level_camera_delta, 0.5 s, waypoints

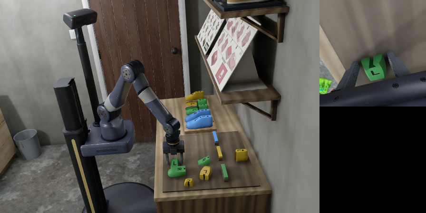R -20 984 1265, 0 100 0, 100 0 -4, 62. Base. Camera 1005, -5 45 89, 99 10 0

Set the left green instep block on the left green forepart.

R500500500500500500457 B500500500
